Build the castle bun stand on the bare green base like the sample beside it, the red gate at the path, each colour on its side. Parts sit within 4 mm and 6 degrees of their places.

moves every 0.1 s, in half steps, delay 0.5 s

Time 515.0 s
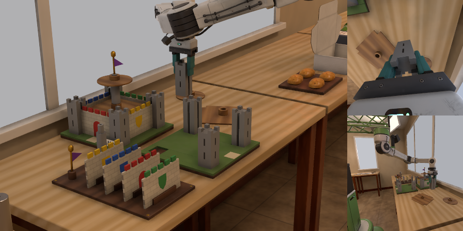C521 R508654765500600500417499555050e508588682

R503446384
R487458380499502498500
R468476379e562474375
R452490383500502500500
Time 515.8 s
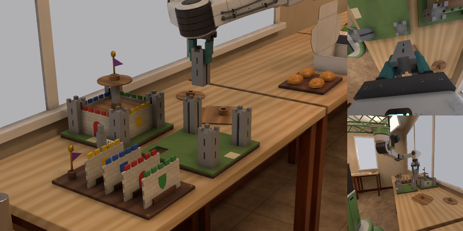C521 R519630715500600500418500557050e519576629

R426568419e532516476
R427570426e525522484
R436572437e516528496
R447572449e510530501
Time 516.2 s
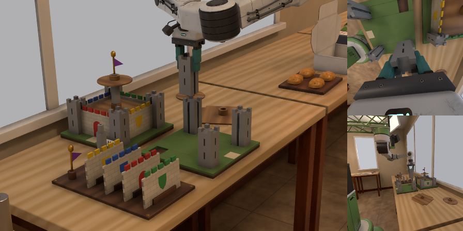C521 R508632694500600500419500558050e530575615

R469564472501502502500e506530506
R488550491e504526507
R497528499
hold
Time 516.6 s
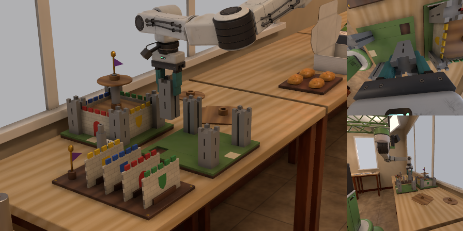C521 R491648675500600500419500559050e539581609

hold
hold
hold
hold
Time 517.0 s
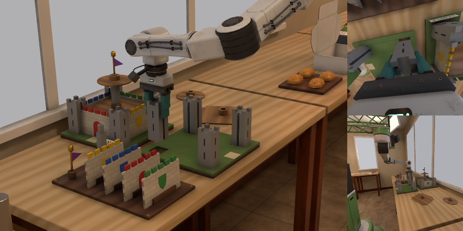C521 R485661669500600500420500559050e540586610

hold
R501500502
R501502502
R501506502
R500508500
R500510500
R500510500
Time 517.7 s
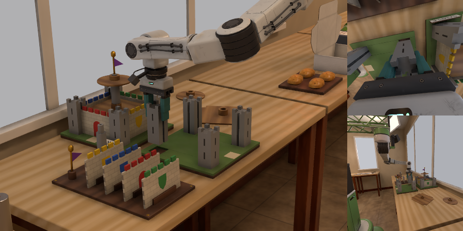C521 R485661669500600500420500559050e540586610

R502510499
R502510499
R500510500
R501510502
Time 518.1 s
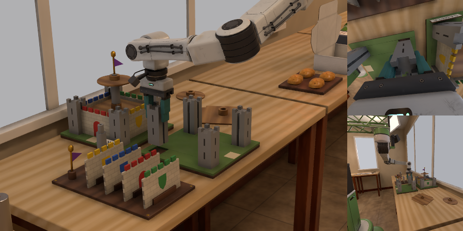C521 R485663670500600500420500559050e540588610

R501510502
R500510500
R500510500
R500510500
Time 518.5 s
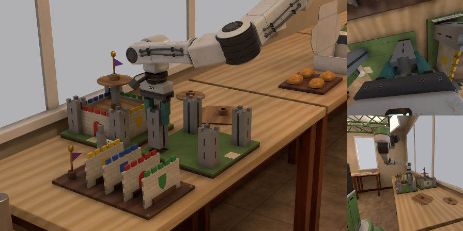C521 R485665669500600500420500559050e540589611

R500510500
R500510500
R497508499
R497506499
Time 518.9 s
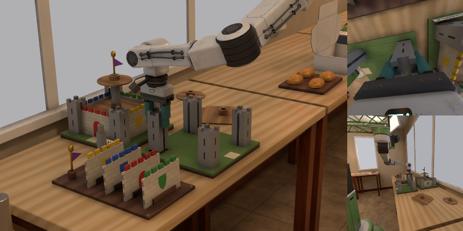C521 R485668670500600500420500559050e540590611

hold
hold
R500498500
hold
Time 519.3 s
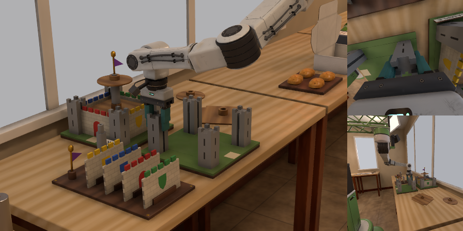C521 R485670670500600500420500559050e540592612

hold
hold
R500500500500500500516
hold
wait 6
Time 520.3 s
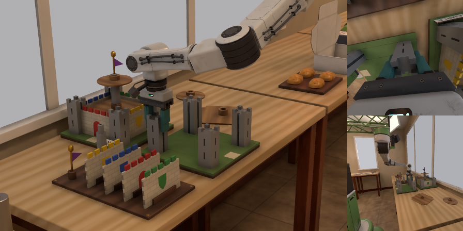C521 R485671669500600500419500559052e540592612

R500478500
R500454500500500500468
R500434500
R500428496
R497440479
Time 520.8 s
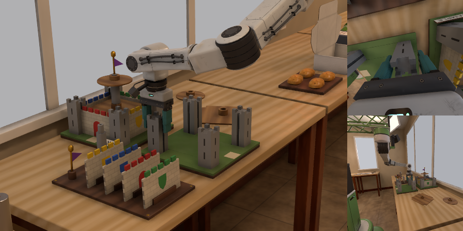C521 R485671669500600500419500559066e540592612

R492460456
R487484423499500498500
R483502393e536482469
R480512376499500498500
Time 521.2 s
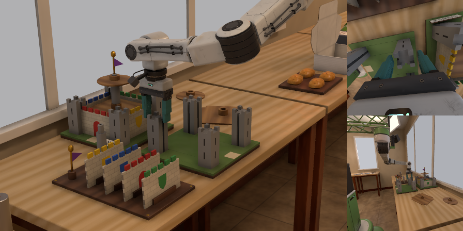C521 R485659669500600500419500559055e540586609

R479514370497500499500
R481514369496498497500
R479514370
R479514375499500498500e511496492
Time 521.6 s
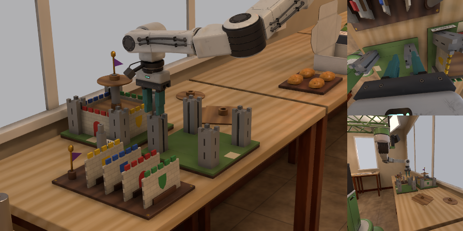C521 R482654654501600500420501559034e546581604

R482514384e503496496
R486510412497500499500
R490506440
R495504471
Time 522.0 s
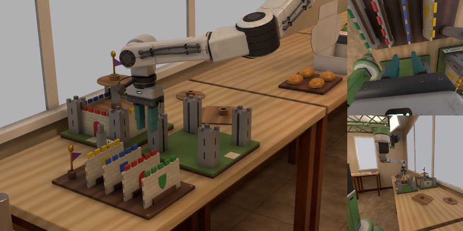C521 R478657629502600498419503559034e551581600

R499500489
hold
hold
hold
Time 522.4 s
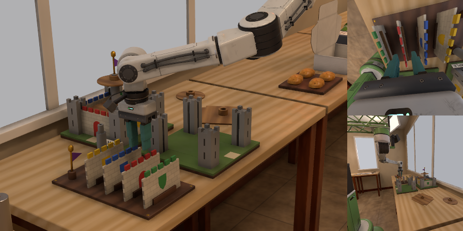C521 R475659608504600498419504559034e553581599

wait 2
R503514505
R508528510
R508538510
R503540505
R501540502
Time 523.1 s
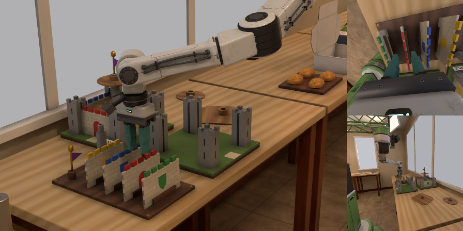C521 R474660605503600497419504559034e552581599

R500534500
R500520500
R500506500
hold
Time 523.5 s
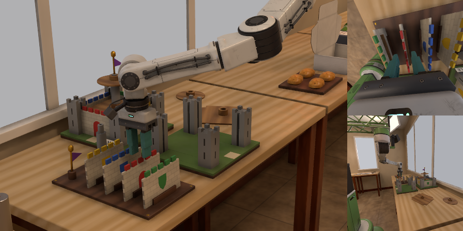C521 R475665606503600497419504559034e553584600

R501500502500500500466
hold
hold
hold
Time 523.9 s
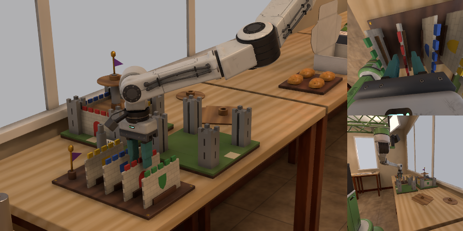C521 R475672606503600497419504559034e552588602

hold
hold
hold
hold
hold
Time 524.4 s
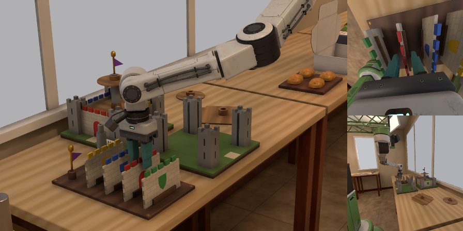C521 R475672607503600497419504559024e552588602

hold
R500478500
R503458501e504472486
R508438507
